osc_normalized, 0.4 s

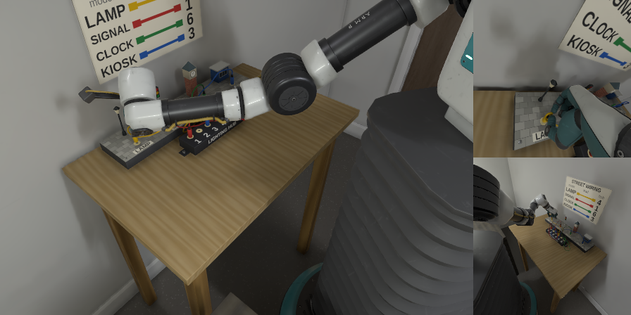R 608 -413 65, 14 0 -99, 2 -100 0, 0, tips 18 37 105, 19 57 106, 6 43 73, -10 40 65, -22 39 59. Base. Camera 498 332 633, -16 -71 -69, -97 23 -1

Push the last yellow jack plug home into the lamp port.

[0.026, 0.003, -0.033, 0.000, 0.000, 0.000, 1.00, 0.001, -0.001, 0.004, 0.004, 0.002, 0.005, 0.000, -0.005, 0.002, 0.000, 0.000, -0.002, 0.000, -0.003, 0.003, 0.000, 0.000, 0.000]
